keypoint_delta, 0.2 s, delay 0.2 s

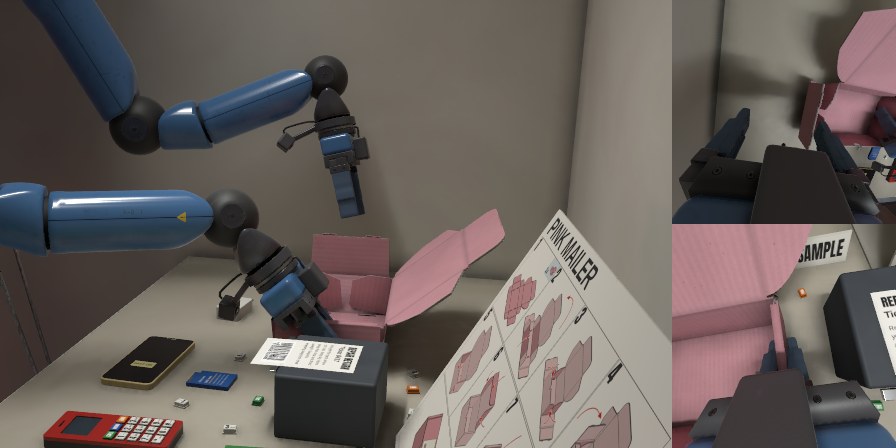R 16 405 955, 65 76 -9, -12 -1 -99, 13. L 35 293 1292, 23 95 -23, -14 -20 -97, 93. Base. Camera 1233, 1 24 97, 100 -3 0

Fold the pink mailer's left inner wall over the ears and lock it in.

R499506501502497494503497503 L502548504504496521493493435 B500500500
